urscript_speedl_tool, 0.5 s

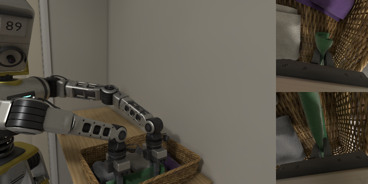R -53 493 595, 7 99 -10, 52 -13 -85, 10. L 88 493 680, 7 99 -10, 52 -12 -85, 12. Base. Camera 532, 1 21 98, 100 -4 0

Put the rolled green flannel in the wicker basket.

speedl(in_tool([0.000, -0.022, 0.008, 0.20, -0.01, 0.01]), a=5) # right
rq_move(242) # right
speedl(in_tool([0.001, -0.024, 0.007, 0.18, 0.00, 0.01]), a=5) # left
rq_move(240) # left
set_base([0.000, 0.000, 0.000])
